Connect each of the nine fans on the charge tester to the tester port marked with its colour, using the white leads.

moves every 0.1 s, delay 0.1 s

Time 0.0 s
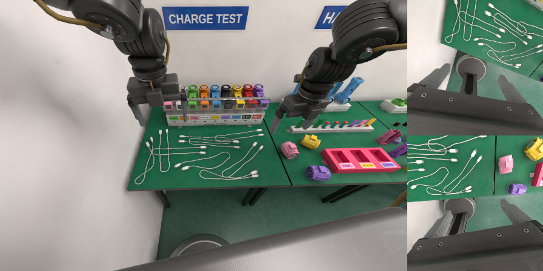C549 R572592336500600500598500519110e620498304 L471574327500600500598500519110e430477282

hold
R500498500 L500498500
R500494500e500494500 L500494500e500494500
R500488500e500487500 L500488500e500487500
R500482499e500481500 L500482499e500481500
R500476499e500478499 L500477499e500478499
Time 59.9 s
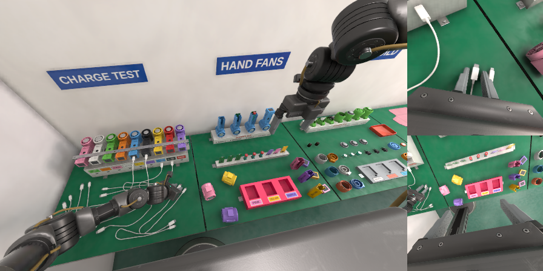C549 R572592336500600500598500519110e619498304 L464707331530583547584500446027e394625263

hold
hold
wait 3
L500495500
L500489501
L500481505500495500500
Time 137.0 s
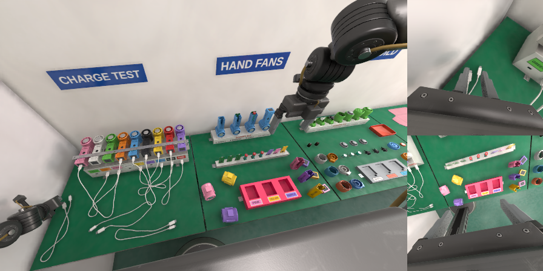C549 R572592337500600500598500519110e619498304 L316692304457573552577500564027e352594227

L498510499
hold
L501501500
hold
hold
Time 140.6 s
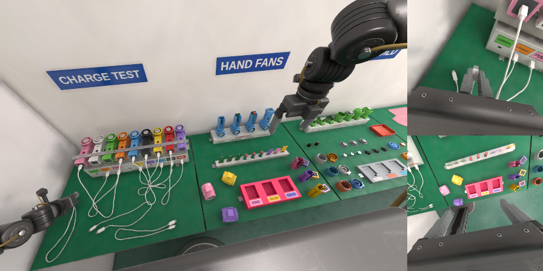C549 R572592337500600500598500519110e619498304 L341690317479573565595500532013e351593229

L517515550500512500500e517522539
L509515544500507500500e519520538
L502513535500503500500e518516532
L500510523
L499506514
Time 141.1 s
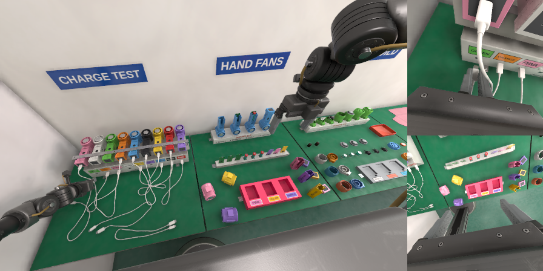C550 R572592336500600500598500519110e619498303 L345697337487573567598500520013e359601244

R500499499
L499500501
hold
L500500500
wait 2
L500500503498500500500
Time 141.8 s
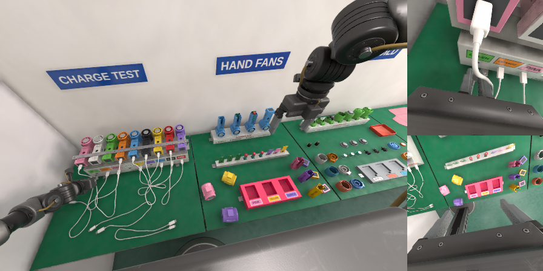C549 R572591336500600500598500519110e619498303 L345698339487573567598500520013e361603248

L499500505497500500500
L499500507
L499500506
L499500506
L498500507499500500500
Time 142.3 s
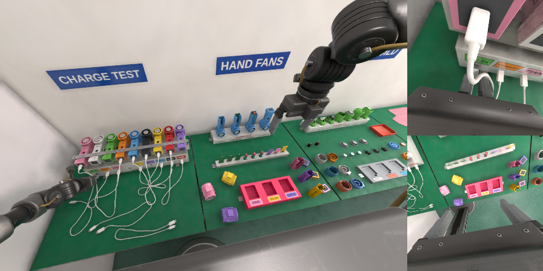C549 R572591336500600500598500519110e619498304 L344698342487574565598500520013e362603250

L497500511
L497500514
L496500516
R499501503 L497500518
L496500519
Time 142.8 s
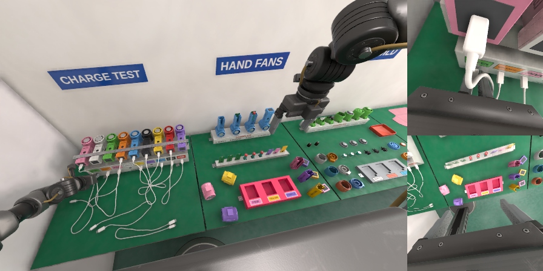C549 R572591337500600500598500519110e618498305 L344698344487576564598501519013e363603255

L496500520
hold
hold
L497500519
hold
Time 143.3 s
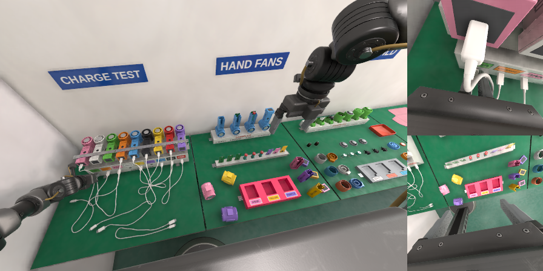C549 R572591337500600501598500519110e619498305 L343698345487576563598501520013e363604256

hold
L499500511
L500500505
R498501505 L500500501
L501500499
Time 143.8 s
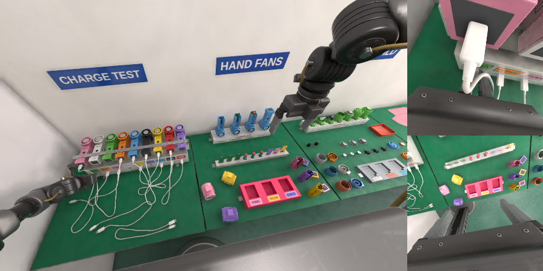C549 R572591336500600500598500519110e619498304 L344698344486575564598501520013e363603254

L502500499
R500500500 L501500499
L501500498
hold
hold
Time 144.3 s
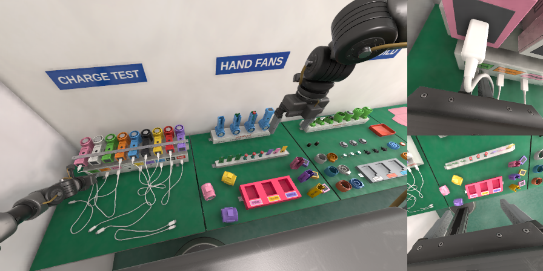C550 R572591337500600500598500519110e619498303 L344698343486575565598501520013e363604251

R500500499 L500500499500500500500 B500500500
hold
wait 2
L500500500500500500500
hold
hold
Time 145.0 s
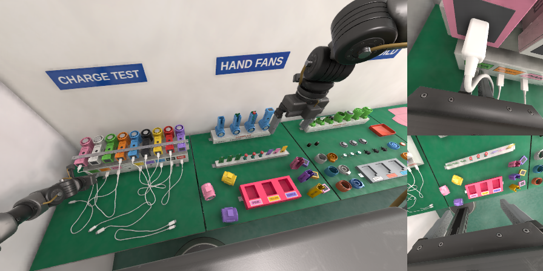C549 R571591337500600500598500519110e619498304 L344698343486574566598501520013e363604252

hold
L500500500500500500516
hold
hold
hold
L500499499
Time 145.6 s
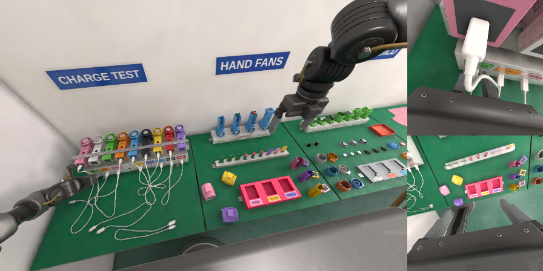C549 R571591337500600500598500519110e619498304 L344698343486574566598501520029e363604252

L501498494499500500500
L503495487
L504491477499500499500
L504487468
L502483457
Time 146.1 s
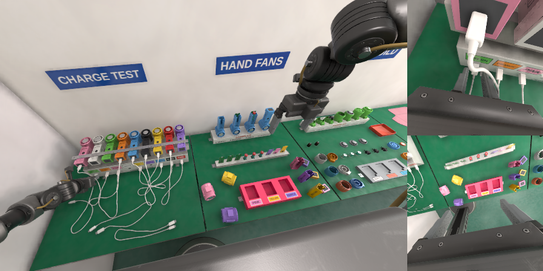C550 R571592336500600500598500519110e619498303 L345696338486575565598500520029e359601246

L501481450500498500500
L497482449500490500500
L493485453500481500500e487479470
L489490460499474499500e492485481
L487494470499470499500e497494491
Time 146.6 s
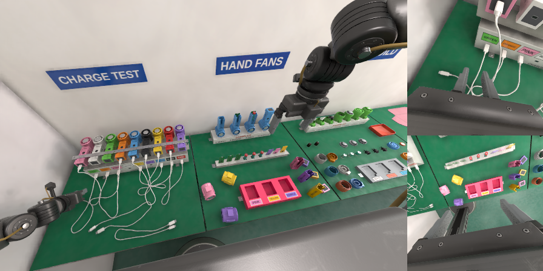C549 R571591337500600500598500519110e619498304 L344687314477575562594501534029e350590227

L486498478499468499500
L486501483499468499500
L485503486498468499500
L484504489498468499500
L484505494499468499500
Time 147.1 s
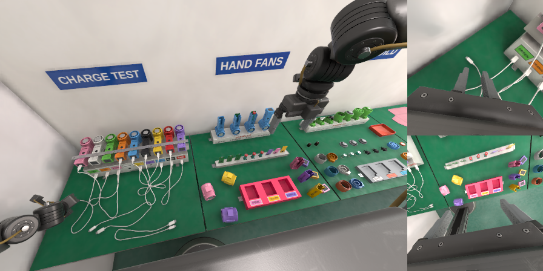C549 R571592337500600500598500519110e619498304 L337686302450577539562500579029e350591225

L483508498499468498500
L482511503499469498500e521529529
L482513508499472499500e523527534
L484515515500481499500e521520534
L488517518500491499500e517513531
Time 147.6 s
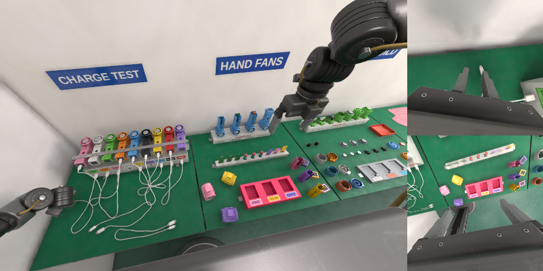C549 R571592337500600500598500519110e619498304 L328690301439579507511500599029e359604237

L492513517500497500500
L496508512
L499503506
L499501502
hold
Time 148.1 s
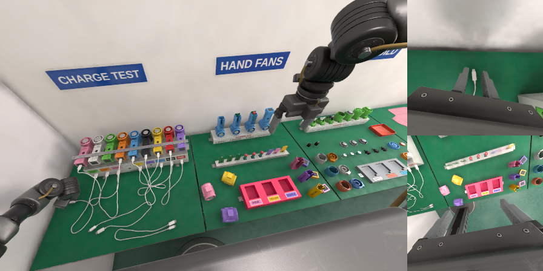C550 R571592337500600500598500519110e619498304 L324696308439579501502500600029e364607248

hold
L501501500
L500505501
L500511502500499500500
L500515503
L500517502
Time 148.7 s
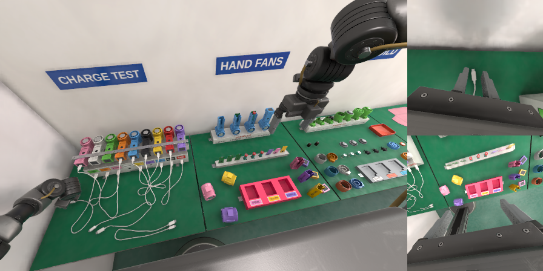C549 R571591337500600500598500519110e619498304 L324699309439579501502500600029e367609250

L500516500
L500514500
L500510500
L500505500
hold
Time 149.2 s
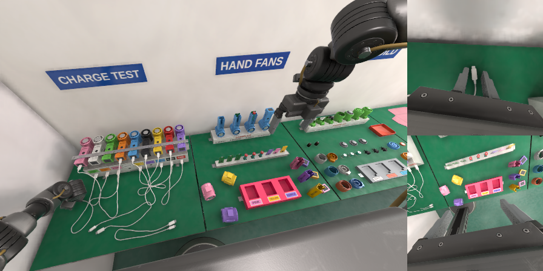C549 R571591337500600500598500519110e619498304 L324706309439579501502500600029e370612253

hold
L501500500500500500471
hold
hold
hold
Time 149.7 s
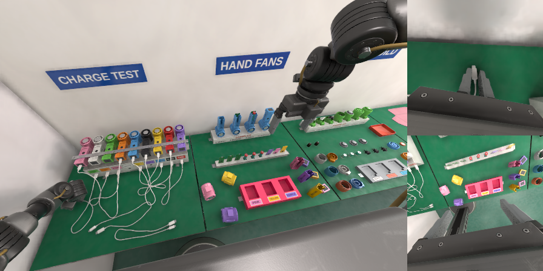C549 R571592337500600500598500519110e619498304 L324706309439579501502500600011e371612253

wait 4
L500496498
L502490497
L506481495500504500500
L511475495500508500500
L519470495500514500500e475480472
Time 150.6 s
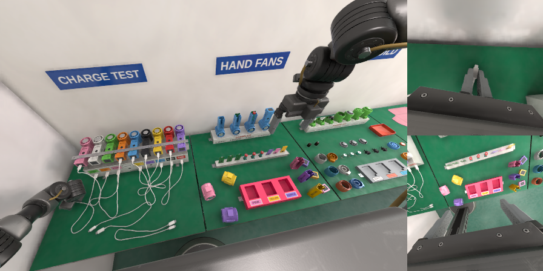C550 R571592336500600500598500519110e619498303 L325702308439579502504500600010e367610249

L527468495500520500500
L533469496499524500500
L536472499499526500500
L538474503500527500500
L540476505500527500500
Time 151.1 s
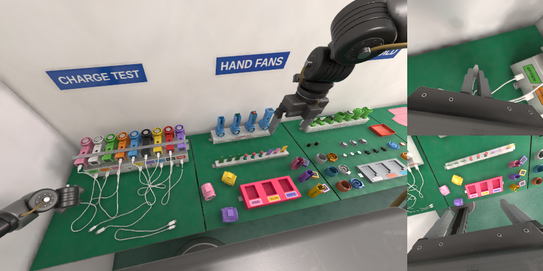C549 R571592337500600500598500519110e619498304 L339687307443579523538501592010e355599235

L540479508500527500500
L539480511500528500500
L538481516500528499500
L537482521500528499500e495488503
L535484529501528500500e498493509
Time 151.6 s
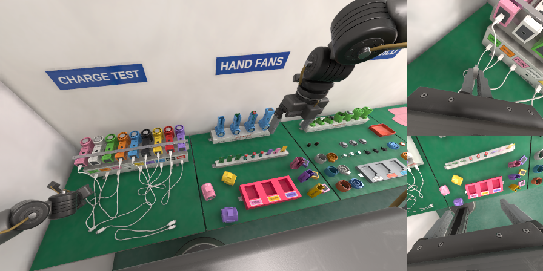C549 R571592337500600500598500519110e619498304 L359675311461579547577501563010e350589229

L532487535500527500500
L525490542500523500500
L516492546500518500500
L508496544500511499500
L502499536
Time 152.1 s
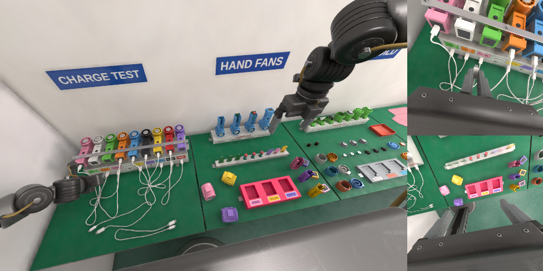C549 R571592337500600500598500519110e619498304 L373669331484579560597501524010e351589238

L499500526500501500500
L498500515
L498499507
hold
hold
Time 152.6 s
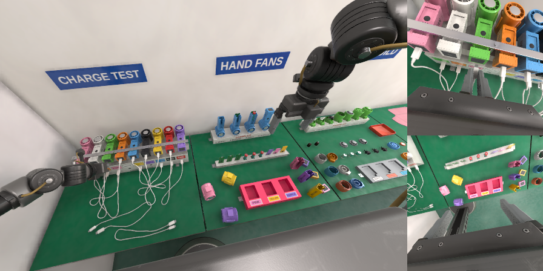C549 R571592337500600500598500519110e619498304 L373669343487579560598500520010e354592247

hold
L500500502
L500499505
L500499506
L499499505
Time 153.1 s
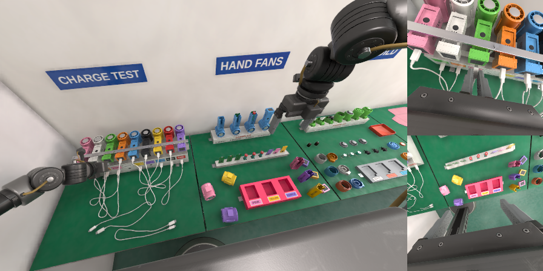C549 R571592337500600500598500519110e619498304 L373669344487579560598500520010e355592247

L499500506
L499500507
L498499509e502499508
L497500513e502498509
L497500515
